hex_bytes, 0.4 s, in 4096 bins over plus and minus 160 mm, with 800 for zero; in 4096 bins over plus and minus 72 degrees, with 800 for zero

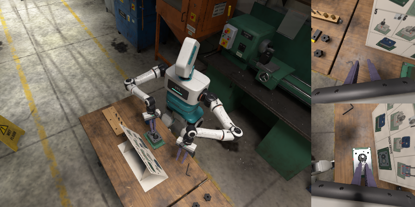R 37 1324 903, 12 95 -29, -93 1 -36, 11. L 224 1311 650, -17 94 -29, -86 0 52, 32. Base. Camera 2310, 3 75 66, 100 -4 0

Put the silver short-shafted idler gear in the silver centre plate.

7FC80182B7F97FF7FEFF4800800800800800800C02800800800
